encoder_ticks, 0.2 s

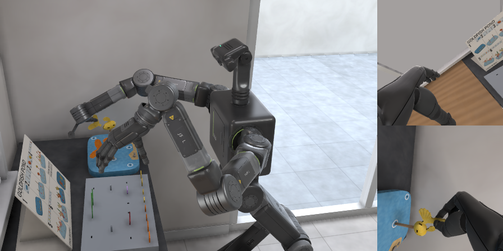R joints 101 28 -129 52 -119 100 -122, 546 -488 191, -61 -53 -58, 60 -79 9, 0, tips 15 39 124, 17 52 126, 6 45 63, -10 43 56, -22 42 51. L joints 99 55 -38 90 72 -115 23, 456 380 482, 0 0 -100, -100 0 0, 96, tips 15 12 123, 21 -106 124, 4 -106 125, -13 -107 122, -28 -104 102. Torso joints 302. Base. Camera 500 1346 1089, -20 -87 -46, -98 20 3
3192,2372,577,2642,695,3191,657,0,15,39,124,17,52,126,6,45,63,-10,43,56,-22,42,51,3177,2676,1611,3070,2865,737,2310,96,15,12,123,21,-106,124,4,-106,125,-13,-107,122,-28,-104,102,302,0,0,2048

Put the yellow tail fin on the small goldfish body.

3193,2390,573,2673,690,3190,675,0,16,49,121,19,40,121,6,45,62,-10,42,56,-21,42,51,3177,2676,1611,3069,2865,737,2310,96,15,12,123,21,-106,124,4,-106,125,-13,-107,122,-28,-104,102,302,0,0,2048
